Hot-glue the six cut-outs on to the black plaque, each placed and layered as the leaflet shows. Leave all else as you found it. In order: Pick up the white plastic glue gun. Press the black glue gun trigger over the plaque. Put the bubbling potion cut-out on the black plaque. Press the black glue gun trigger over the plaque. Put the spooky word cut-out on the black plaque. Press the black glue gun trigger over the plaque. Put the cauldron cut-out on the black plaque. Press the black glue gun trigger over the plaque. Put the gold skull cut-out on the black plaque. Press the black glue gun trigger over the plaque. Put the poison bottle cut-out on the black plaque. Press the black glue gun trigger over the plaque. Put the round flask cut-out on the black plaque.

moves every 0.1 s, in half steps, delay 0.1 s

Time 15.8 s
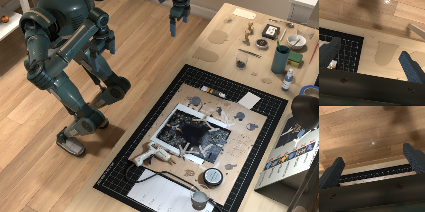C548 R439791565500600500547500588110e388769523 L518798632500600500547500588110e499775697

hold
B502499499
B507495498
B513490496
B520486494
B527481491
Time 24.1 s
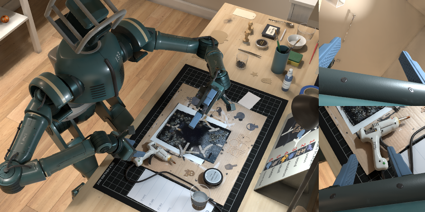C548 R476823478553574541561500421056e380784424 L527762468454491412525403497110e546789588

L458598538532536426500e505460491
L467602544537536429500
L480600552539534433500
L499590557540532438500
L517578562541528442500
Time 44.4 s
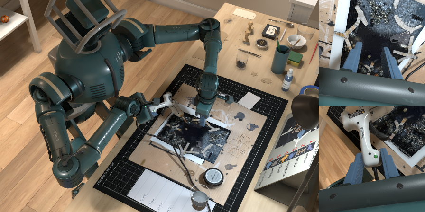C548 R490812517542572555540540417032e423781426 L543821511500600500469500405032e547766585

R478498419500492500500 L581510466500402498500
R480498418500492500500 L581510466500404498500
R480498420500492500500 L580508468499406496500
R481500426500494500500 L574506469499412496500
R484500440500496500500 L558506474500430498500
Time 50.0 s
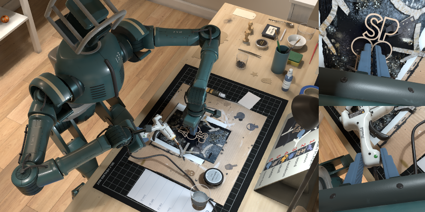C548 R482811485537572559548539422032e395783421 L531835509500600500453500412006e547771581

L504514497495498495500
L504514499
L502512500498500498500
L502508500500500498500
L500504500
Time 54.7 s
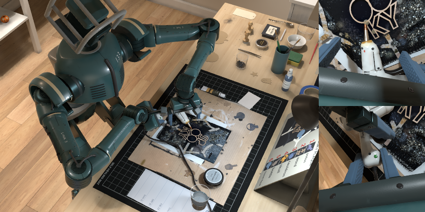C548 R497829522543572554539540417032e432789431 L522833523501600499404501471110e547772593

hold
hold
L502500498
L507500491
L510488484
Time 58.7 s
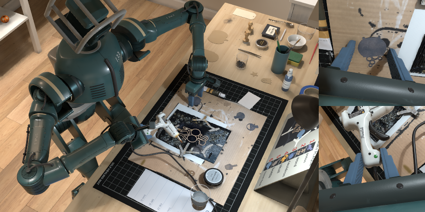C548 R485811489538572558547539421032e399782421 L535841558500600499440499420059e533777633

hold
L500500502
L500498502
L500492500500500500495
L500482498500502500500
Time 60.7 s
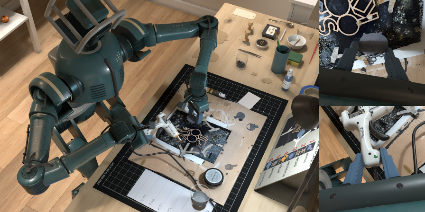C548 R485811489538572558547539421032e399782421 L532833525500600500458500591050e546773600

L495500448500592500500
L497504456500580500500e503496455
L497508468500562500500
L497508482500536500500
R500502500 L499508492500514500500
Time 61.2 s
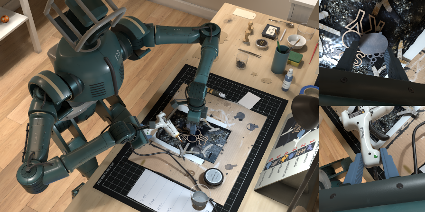C548 R485811489538572558547539421032e399781421 L532834514500600500525500597050e547773586

L502504498498504500500
L500502500
L500500500500500500500
hold
hold
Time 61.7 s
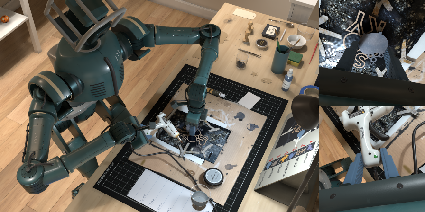C548 R485811489538572558547539421032e399781422 L531835513500600500532500595050e547774586

L502502500500500498500
L506508497497500496500
L507512495495500497500
L510514496495500497500
L506512499
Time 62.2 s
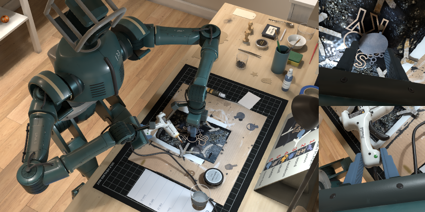C548 R485811489538572558547539421032e399781422 L533837512502600498532501595050e547774586

L502510500500500498500
L500506500
L500504500
hold
hold
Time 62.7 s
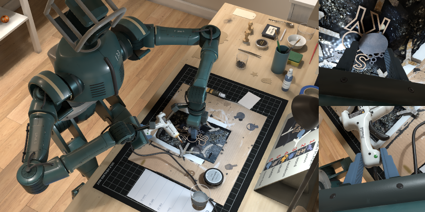C548 R485811489538572558547539421032e399781421 L533839512504600497532501595050e547775586

hold
hold
L500500500500500500510
L500500500500500500508
hold
hold
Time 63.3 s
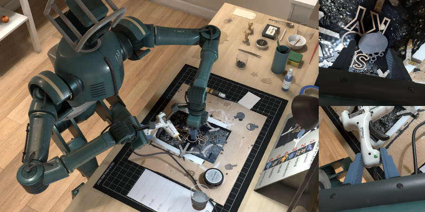C548 R485811489538572558547539421032e399781421 L533839512503600497532501595059e547775586

L500496500500500500540
L500486500500500500540
L500470500500500500540
L500442500500500500537
L500412500
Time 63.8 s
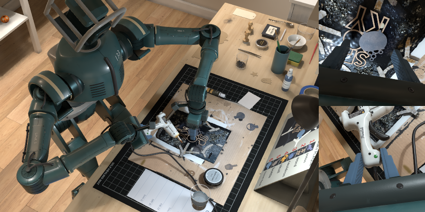C548 R485811489538572558547539421032e399781422 L533836512503600497532501595082e547774586

L500390500
L500384500500498500500
L498394500500488502500e493448495
L496412501502474502500
L492444503503446504500
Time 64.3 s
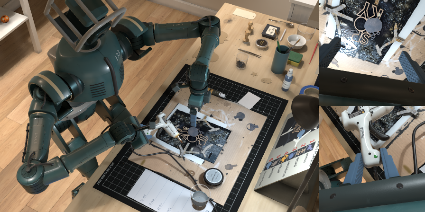C548 R485811489538572558547539421032e399781422 L533811512503600497531502595110e546762586

L489476506503422504500
L489494508501410504500
R500498502 L487500508500406502500e497488507
R504498511 L487500508500404500500e495482509
R511498527500502500500 L487500508498402500500
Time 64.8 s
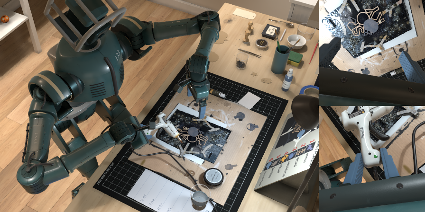C548 R485811489538572558547539421032e399781422 L530800514500600500460500592110e545757586

R521500553500506500500 L489500508498402500500
R531500578500508498500 L489500508500402500500
R536498591502508498500 L487500506500402498500
R536498593502508500500 L487500506500406498500e495482507
R533496586502508500500 L489500508500416500500
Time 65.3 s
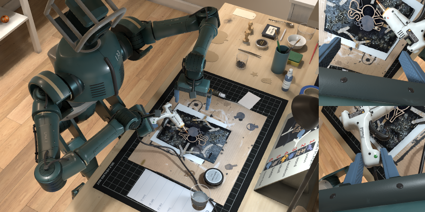C548 R492811505541573555542539418032e415780424 L527800516500600500403500524110e545753588

R526496571502506498500 L491500506500432500500
R515498542502504498500 L494500503500458498500
R507500517 L498500500500480498500
hold
hold
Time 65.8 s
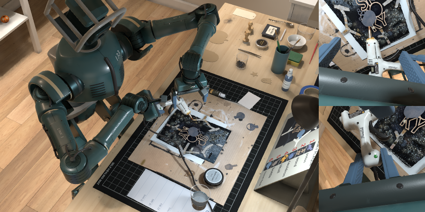C548 R497811520543572554539539416032e431779429 L525800517500600500404500472110e544751589

R500498500
hold
R500500500 L500502500
R500514500500500500500e498500498 L500520502
R500534500 L498544502
R500554502 L498572502
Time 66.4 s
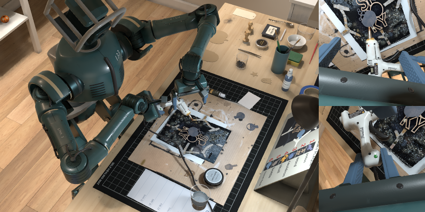C548 R497813520543572554538539416032e431779429 L525802517500600500404501471110e544751589

R498566502 L498592502
R498558502 L496600503
R498544502 L497596505e508538497
R500524500 L497582507e506532499
R500510500 L495562507498500500500e505526503
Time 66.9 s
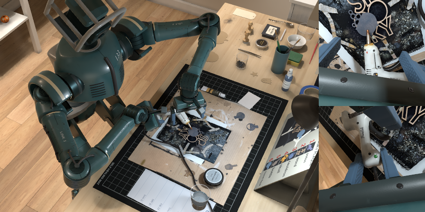C548 R497827521543572554538539416032e430788430 L524826518500600501404500471110e546762588

L491532510e501512506
L490508512
L490496514
L490492516
L492494513
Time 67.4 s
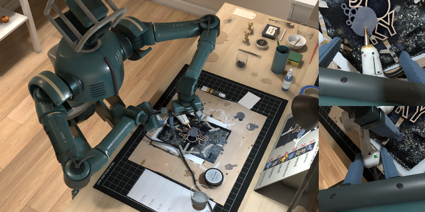C548 R497829521543572554539539417032e430789430 L522834521500600499404500471110e547765590

hold
hold
hold
L502500498
L505500493
L508486487
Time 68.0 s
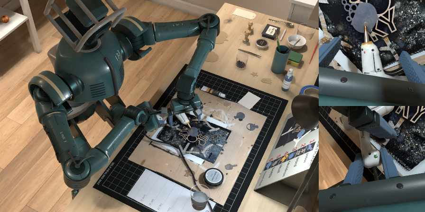C548 R497829521543572554539539417032e430789430 L522833522500600499404500470110e547764591

L509464482
R500496500 L508432487
R500488500 L505408493500500500460
R500470502 L503400491500498500460
R498452500 L501410484500494502460e490456488
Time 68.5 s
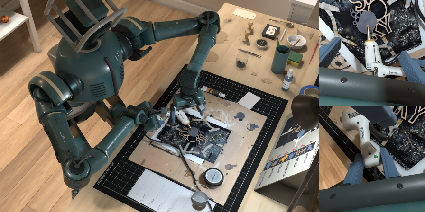C548 R497828521543573554538539416032e430788430 L524823518500600500404500471109e546759589

R495438495 L502444461500482500460
R491434483497498496500 L504482439502468500460
R481450461493496493500e462458480 L506518414500456500460
R467468439488494490500 L505542400500450500464
R455486416486492486500 L506552393500448498500
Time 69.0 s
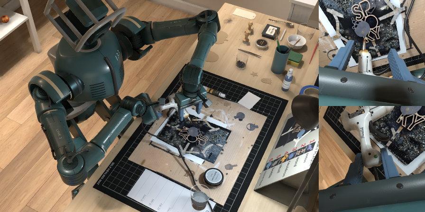C548 R495813517544573552540536416032e427779427 L525809505500600500413500451060e544752577

R449496403483490485500 L506552390498446498500
R448500397481490483500 L506552391498446498500
R446502398479490483500 L506552393498446498500
R447504400479490483500 L506546406498452498500
R451506403481490483500 L505538422498460498500
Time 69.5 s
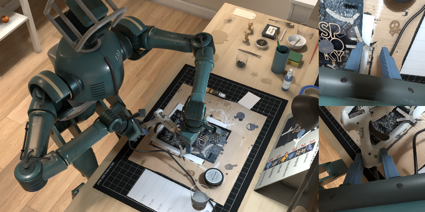C548 R481811491550574544551515416032e395777421 L527822476499600501448500415033e536759549

R460522420486492486500 L504524449498474498500
R470542440488496490500 L502514473500488498500
R482566467493498495500 L502506489500496498500
R494578487
R499570496
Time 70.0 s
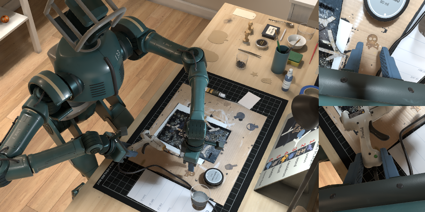C548 R471820472556574538557499418032e371779426 L527828464500600501467500406033e529764537

R500550500e504508499
R500526500
hold
hold
hold
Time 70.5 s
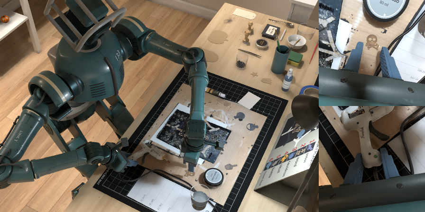C548 R471832472555574538557499418032e371782426 L528828464500600500467500406033e529765538

L502514500500498500500
L504530499500496500500
R500500500 L502544500500496500500
L502550498
L502542498500498500500
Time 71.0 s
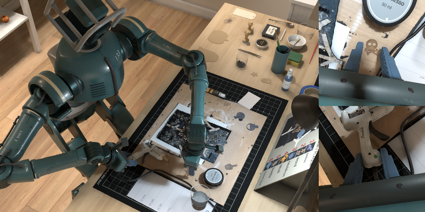C548 R471832472555574538557499418032e371782426 L528835463500600500469500405033e529768537

L500528500
L500516500
L500510500
hold
hold
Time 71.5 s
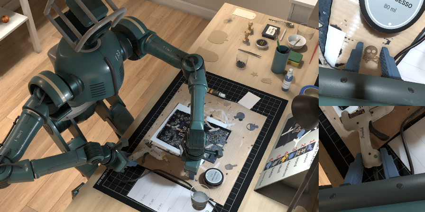C548 R471832472555574538557499418032e371782426 L529841463500600500470500405033e528771536

hold
L500500500500500500486
hold
hold
hold
L500498500
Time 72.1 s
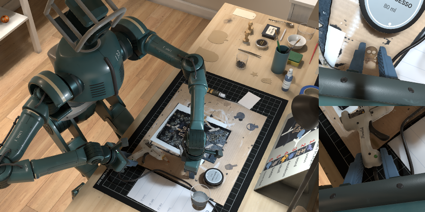C548 R471832472555574538557499418032e371782426 L528841463500600500470500405024e528771536

L500490500500500500492
L500482502
L500472514500498500500
L501466530500494500500
L506472560500488500500
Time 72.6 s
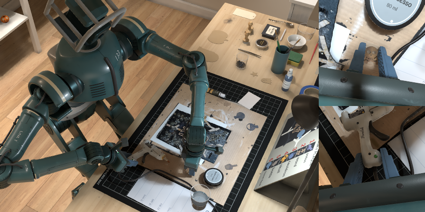C548 R471832472555574538557499418032e371782426 L528836465500600500471500404024e530769538

L509484588500482500500e548466579
L512492607500478502500
L511496616500476502500
L510498620502476500500
L510498618502476500500
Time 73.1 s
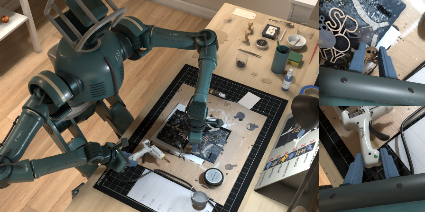C548 R471832472555574538557499418032e371782426 L531833491500600499489499401024e541761560

L510502606502480502500
L509506588502482502500
L505508556502488500500
L501510530502494500500
L500508512
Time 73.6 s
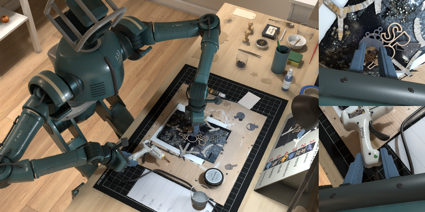C548 R471832472555574538557499418032e371782426 L532834514500600500504500400024e546760584

hold
hold
L502504500498498498500
L502510500495498497500
L502514500495498495500
L502514498
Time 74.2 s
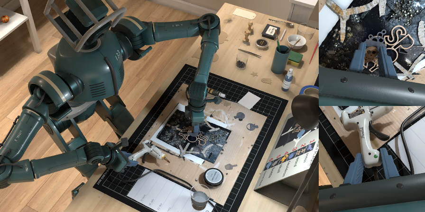C548 R471832472555574538557499418032e371782426 L533835514501600499506499400024e546761585

L500512500498498498500e500500498
L500508500e500498500
L500504500e500500498
Le500500498
hold
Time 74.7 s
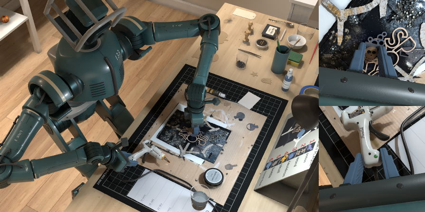C548 R471832472555574538557499418032e371782426 L533838514503600497507497400024e546761585

hold
hold
R500498500 L500500500500500500510
R500494500 L500500500500500500506
R500490500 L500498500500500500540
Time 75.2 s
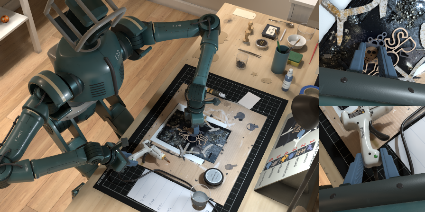C548 R471832472555574538557499418032e371782426 L533838514503600497507497400026e546761585

R500482500 L500486500500500500540
R500474502 L500470500500500500540
R506470509502500500500 L500440500500500500540
R516472522504502501500 L500418500500504500540
R532482547509504507500 L502416502502518502540
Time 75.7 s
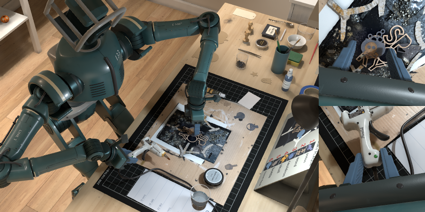C548 R471828472555574538557499418032e371780426 L533834514503600497507497400058e546758587

R548490569512506510500 L503430506505538503539
R558494579514508512500 L506458509507562503500
R561494585516510511500e622512492 L504484513507584503500e499498508
R561496587518510511500e622510504 L506498513505594503500e500504510
R559496587518508511500 L508500513503596504500
